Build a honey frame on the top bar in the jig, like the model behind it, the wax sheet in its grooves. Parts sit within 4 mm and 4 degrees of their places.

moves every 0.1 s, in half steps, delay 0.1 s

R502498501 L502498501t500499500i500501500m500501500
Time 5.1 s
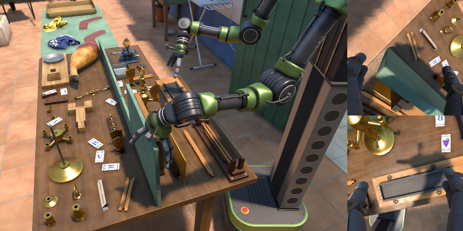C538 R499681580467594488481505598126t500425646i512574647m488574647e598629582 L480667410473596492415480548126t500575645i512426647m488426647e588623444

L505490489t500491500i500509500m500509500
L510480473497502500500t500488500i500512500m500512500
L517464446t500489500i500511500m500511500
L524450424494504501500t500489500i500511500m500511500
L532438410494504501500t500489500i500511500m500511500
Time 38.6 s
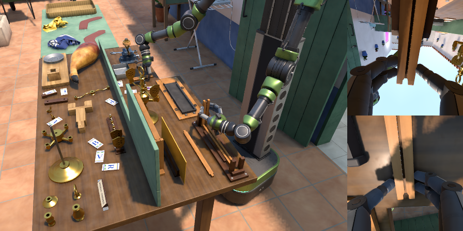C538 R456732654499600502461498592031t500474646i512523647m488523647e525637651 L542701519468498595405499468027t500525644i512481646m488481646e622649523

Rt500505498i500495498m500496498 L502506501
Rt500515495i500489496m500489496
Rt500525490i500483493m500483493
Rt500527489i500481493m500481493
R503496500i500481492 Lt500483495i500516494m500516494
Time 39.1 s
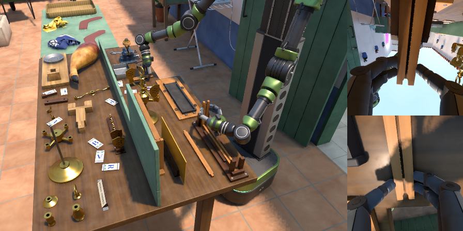C538 R456733654499600502461498592027t500476645i512520647m488520647e525637651 L542703519468500595405499468027t500525644i512481646m488481646e621649522

R503480500t500525490 Lt500494499i500506498m500506498
R502458497i500480492m500480492 Lt500501500i500499500m500499500
R500428486501496506500 Lt500502500i500498500m500498500
R501410471504492512500 Lt500503500i500497500m500497500
R503402451507488522500 Lt500503500i500497500m500497500
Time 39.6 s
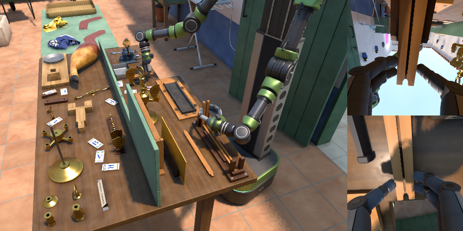C538 R456725652498600502460497591027t500477645i512520647m488520647e529641650 L542703519468500595405499468032t500528645i512479646m488479646e621649522

R506404433510486527500 L505498496t500503500i500496500m500496500
R509410421514484532500 L511488481t500503500i500493500m500492500
R511416415517482532500 L516478460497498500500t500501500i500493500
R514420414518482533500 L526470435487492501500
R517422414518482533500 L537468416476486500500
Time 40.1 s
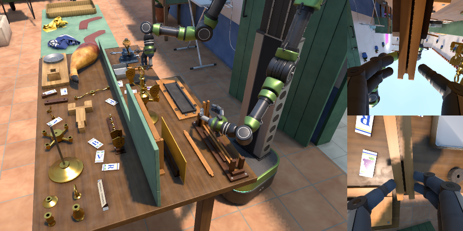C538 R457705638476597510452479585027t500477645i512520647m488520647e546650641 L544701515468501595405498468043t500531645i512471646m488471646e622649522

R519422415518482533500 L543468408466482500500m500499500
R520422416518480533500 L543468405461482499500
R519424421517482532500 L539468407461482499500
R518430427514484529500 L536470411461480499500
R514444442511488523500 L534472414460480498500
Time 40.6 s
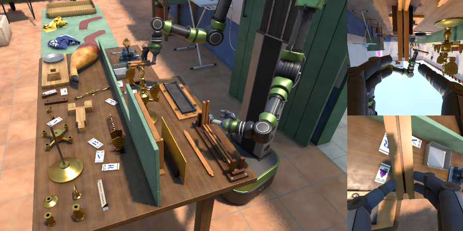C538 R460688620452586518449456574027t500477645i512520647m488520647e560654635 L552695495456525586410489457044t500531645i512470646m488470646e631651524

R512460459508490516500 L533472415461480497500
R508478479 L533470418461482497500
R504490491501496506500 L533470418461480497500
L532470420461480497500
L531470422461480497500
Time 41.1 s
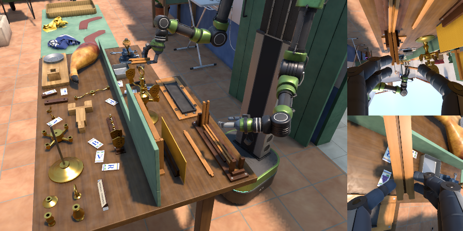C538 R461682612443580519449447568027t500477645i512520647m488520647e564655634 L559689475445549567417477449044t500531645i512470646m488470646e635653526

L533470423461480497500
L533470423459482495500
L533468423460480494500
L533468423460480494500
L533468423462480495500
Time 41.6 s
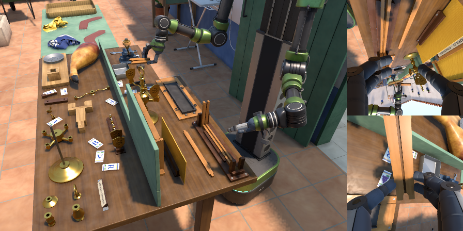C538 R461682612442580519449447568027t500477645i512520647m488520647e564655634 L565683457439568541424464446044t500531645i512470646m488470646e638653527

L532466424462480495500
L532466424460480494500
L533466425460480494500
L533466425460478494500
L533466425461478492500
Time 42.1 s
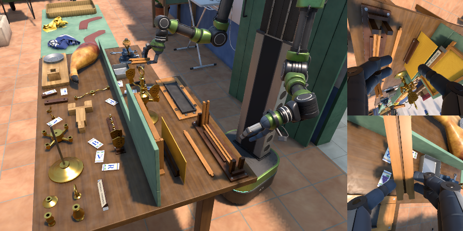C538 R461682612442580519449447568027t500477645i512520647m488520647e564655634 L572677439438578510430451448044t500531645i512470646m488470646e639653526

L532466427461478492500
L532466427461480492500
L530466430461480492500
L528468436466480493500
L523474450473484493500
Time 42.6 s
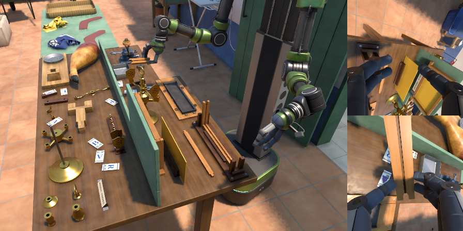C538 R461682612442580519449447568027t500477645i512520647m488520647e564655634 L579670422444580478434441453044t500531645i512470646m488470646e640653526

L518480464479488495500
L511488481
hold
hold
hold
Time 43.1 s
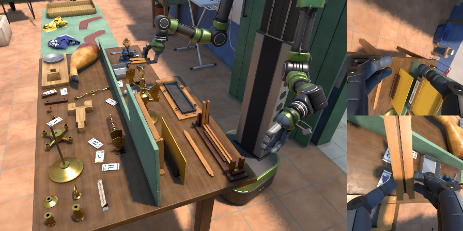C538 R461682612442580519449447568027t500477645i512520647m488520647e564655634 L582667416448578465436437456044t500531645i512470646m488470646e640653526

hold
hold
R500500503 L500498503
L499498504
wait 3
L502500501
R500506503e496508499 L502508501e498508499
R500520503e496520499 L502520501e498522499
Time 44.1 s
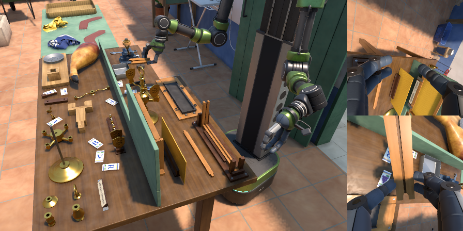C538 R461682612442580519449447568027t500477645i512520647m488520647e564655634 L581667416448578465436437456044t500531645i512470646m488470646e640653526

R502538501e497538498 L502536501e500538500
R502552501e498548499 L502550501e500548500
R502562501e500552500 L502560501e499552502
R502562501e500552500 L502560501e499552502
R502556501e500552500 L500556503e499552502
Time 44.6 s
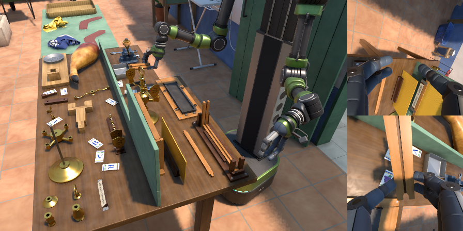C538 R461692612443580519449447568027t500477645i512520647m488520647e564662634 L581677416448578465436437456044t500531645i512470646m488470646e640660526

R503550502500500500500e498552499 L500550503e500552500
R500548503e498552499 L500550503e500552500
R500550503e498552499 L502548501e498552499
R500550503e498552499 L502550501e498552499
R502550501t500524491e498552499 L502548501e498552499
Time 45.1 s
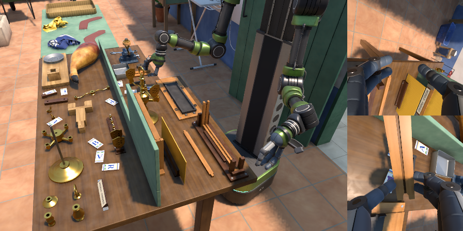C538 R461704612443580519449447568027t500477645i512520647m488520647e565674634 L581689416448578465436437456044t500531645i512470646m488470646e640672526

R502546501e497552498 L502546501e498552499
R502536501e494550498 L502534501e500550497
L502518501
hold
hold
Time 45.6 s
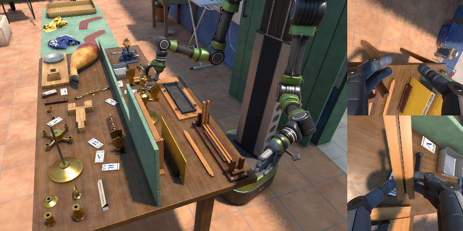C538 R461712612443580519449447568027t500476645i512520647m488520647e564684634 L581697416448578465436437456044t500531645i512470646m488470646e640683526

hold
L500502503
hold
R500498500
R495480497503498507500
R487458491505494513500
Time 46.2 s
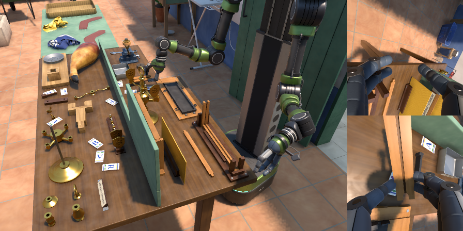C538 R461712612443580519449447568027t500476645i512520647m488520647e564684634 L581697416448578465436437456044t500531645i512470646m488470646e640683526

R478426482511490523500
R471404475514486529500
R466388469517484534500 L502498501
R467382464518482537500
R469380461519482538500
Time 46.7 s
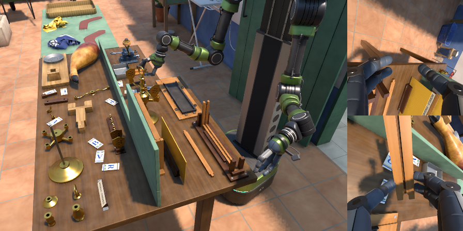C538 R456696608429568520454434560027t500476645i512520647m488520647e561684632 L581697416448578465436437456044t500531645i512470646m488470646e640683526

R471380458519482538500
R478384452519482538500
R482390446519480538500
R492400438521478537500
R500408431522478535500
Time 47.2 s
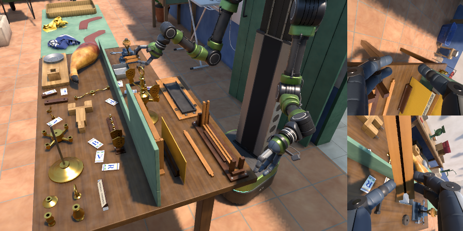C538 R449670598411542517468416543027t500476645i512520647m488520647e557682627 L581697416448578465436437456044t500531645i512470646m488470646e640683526

R509416425523478533500
R515422420523478533500
R523428419525478535500
R529434418525476535500
R538444419526476533500
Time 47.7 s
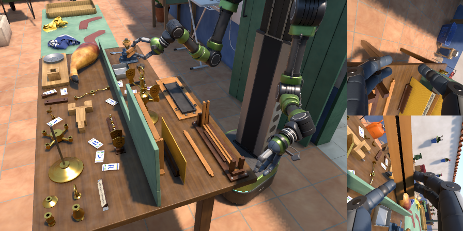C538 R451651581401516506486404524027t500476645i512520647m488520647e556681621 L581697416448578465436437456044t500531645i512470646m488470646e640683526

R546452418524476532500
R553458418525476530500
R559464420525476530500
R564470420525474530500
R569478419525474530500
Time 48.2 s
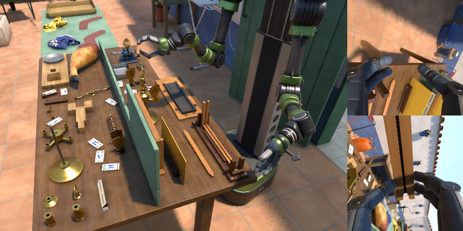C538 R460640562401492488507400504027t500476645i512520647m488520647e561682618 L581697416448578465436437456044t500531645i512470646m488470646e640683526

R572484419525474530500
R573494417525474530500
R573502417524472529500
R575510416524472529500
R576516417524472529500
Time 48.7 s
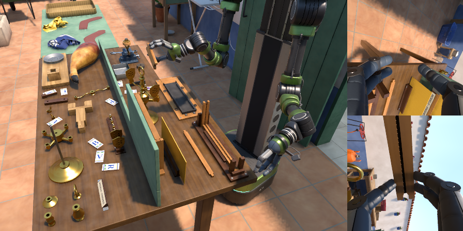C538 R476636543409475466530405489027t500476645i512520647m488520647e569683620 L582697416448578465436437456044t500531645i512470646m488470646e640683526

R577518415524472529500
R577522415524472529500
R577524415524472529500
R579528413525472530500
R580530415522472531500
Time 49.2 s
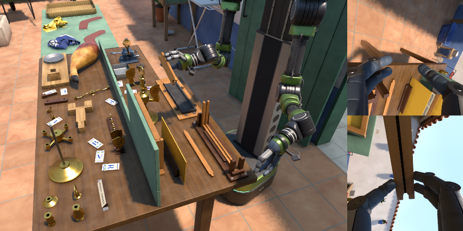C538 R493641523425465443553417481027t500476645i512520647m488520647e573684623 L582697416448578465436437456044t500531645i512470646m488470646e640683526

R582534416522472531500
R582534416522472531500
R585536415522472531500
R583538417522472531500
R585540418521472532500
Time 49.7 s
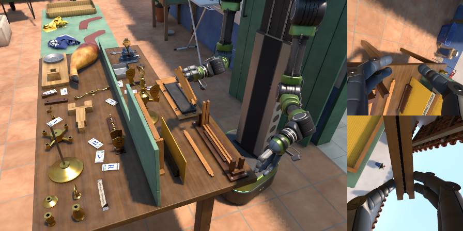C538 R511648503447462424574436481027t500476645i512520647m488520647e575684622 L581697416448578465436437456044t500531645i512470646m488470646e640683526

R586542421521472532500
R589544423521472532500
R589546426520472531500
R590548429520472531500
R587550432520472531500
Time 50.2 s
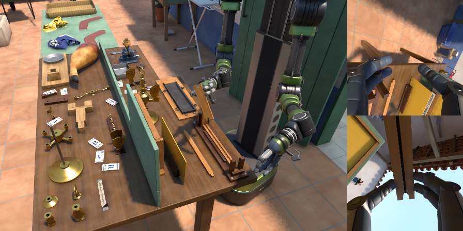C538 R531657485474466410590458489027t500476645i512520647m488520647e576683617 L581697416448578465436437456044t500531645i512470646m488470646e640683526

R585552435520470531500
R581556437520470531500
R576560441518468530500
R570562442519468528500
R564564445520466527500
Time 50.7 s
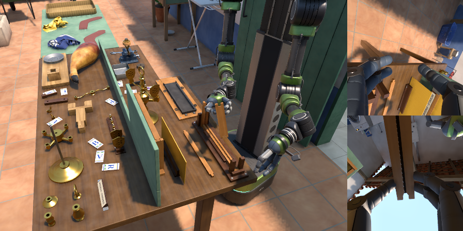C538 R550670469501477403598481506027t500476645i512520647m488520647e576682611 L582697416448578465436437456044t500531645i512470646m488470646e640683526

R558562446519466526500
R549560449520466524500
R541556453519468521500
R529544462516474516500
R521534473512480511500
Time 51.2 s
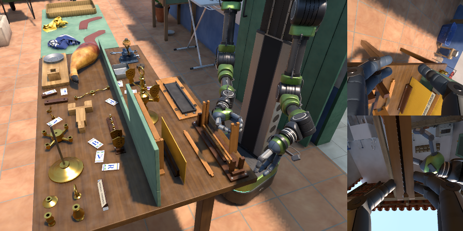C538 R563684457528494404596497529027t500476645i512520647m488520647e575678601 L581697416448578465436437456044t500531645i512470646m488470646e640683526

R512520486508488506500
R505508496505494503500
hold
hold
hold
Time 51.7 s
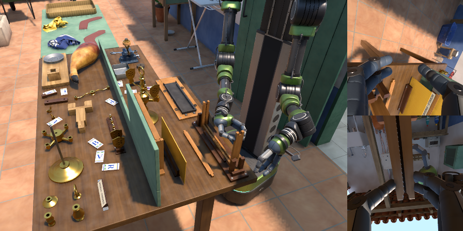C538 R566689453537501407593500537027t500476645i512520647m488520647e574676597 L581697416448578465436437456044t500531645i512470646m488470646e640683526

hold
hold
R499496504
hold
Rt500523491i500479491m500479491
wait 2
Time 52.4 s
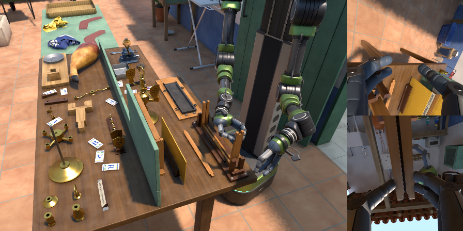C538 R566689453537501407593500537027t500476645i512520646m488520646e573676597 L581697416448578465436437456044t500531645i512470646m488470646e640683526

R502508497497500500500
R505520489494500498500
R508530489
R507534493496498499500
R504534498
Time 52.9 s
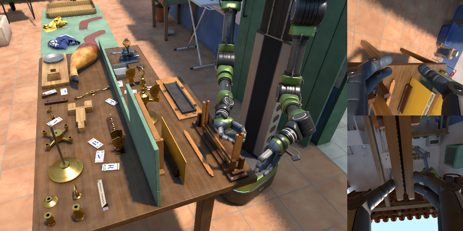C538 R566692451537499407593500537027t500476645i512520646m488520646e573675594 L581697416448578465436437456044t500531645i512470646m488470646e640683526

R502530501
R500526503
R501524506
R500522503
R500522503502500501500
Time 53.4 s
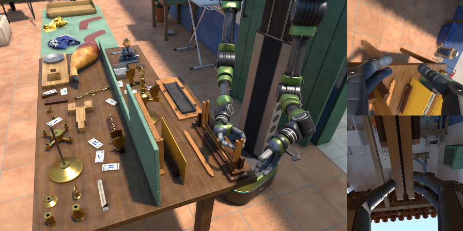C538 R567699451538498408593501538027t500476645i512520646m488520646e573673591 L581697416448578465436437456044t500531645i512470646m488470646e640683526

R500516503
hold
hold
hold
Rt500512497i500489497m500489497
Rt500501500i500499500m500499500
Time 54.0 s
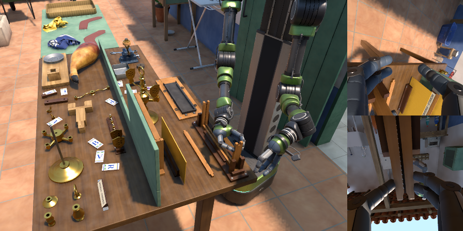C538 R567702451538499408593501538028t500475645i512520646m488520646e573672590 L582697416448578465436437456044t500531645i512470646m488470646e640683526

Rt500499500i500501500m500502500
R500500503t500498500i500503500m500503500
R500500503t500497500i500503500m500503500
Rt500497500i500504500m500503500
Ri500504500m500504500
Ri500504500m500504500
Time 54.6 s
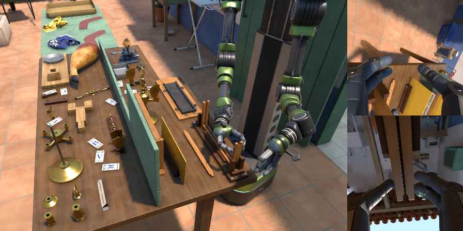C538 R567702451538499408592501538036t500471645i512525647m488524647e573672590 L581697416448578465436437456044t500531645i512470646m488470646e640683526

hold
Rm500502500
R498492513500502500500
R494482530
R499472553497508505500
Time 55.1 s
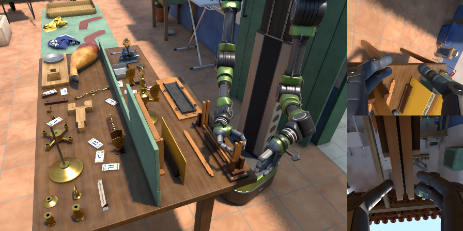C538 R566702452538499407593501538040t500471645i512528647m488528647e573673590 L581697416448578465436437456044t500531645i512470646m488470646e640683526

R508468575492516511500
R510468576493526517500
R497468557503532520500
R472470529516532519500
R454476506526528516500
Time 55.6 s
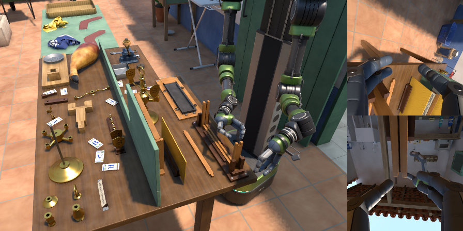C538 R566695465523501403597511522041t500471645i512528647m488528647e577681607 L582697416448578465436437456044t500531645i512470646m488470646e640683526

R439480493532524513500
R430480487536520511500
R425480488542516510500
R418482491543510508500
R413486495544504507500
